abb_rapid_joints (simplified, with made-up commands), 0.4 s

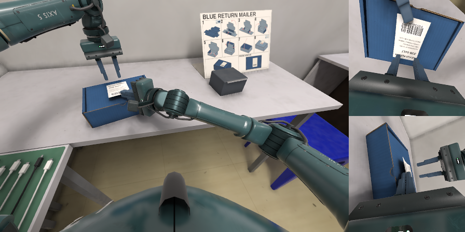R joints 60 14 -70 102 -153 33 -47, 492 172 93, 49 85 -20, 21 10 97, 0. L joints 108 32 -99 66 -76 97 -121, 568 233 122, -1 0 -100, -44 90 1, 35. Torso joints 233. Base. Head 0 45. Camera 111 0 364, 71 0 -71, 0 -100 0
T_ROB_R: MoveAbsJ [59.5,14.1,-70.2,102.3,-153.4,33.2,-47.5], v10, fine, tool0;
T_ROB_R: g_MoveTo 0.3;
T_ROB_L: MoveAbsJ [107.9,32.3,-98.9,65.8,-76.5,97.4,-120.8], v10, fine, tool0;
T_ROB_L: g_MoveTo 34.6;
Set_torso [233.4];
Set_base [0.0,0.0,0.0];
Set_head [0.0,45.0];

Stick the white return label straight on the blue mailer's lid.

T_ROB_R: MoveAbsJ [58.9,14.2,-70.3,102.0,-153.9,32.6,-47.6], v20, fine, tool0;
T_ROB_L: MoveAbsJ [107.2,31.7,-99.0,65.8,-76.7,96.6,-120.3], v30, fine, tool0;
Set_base [0.2,0.1,0.0];
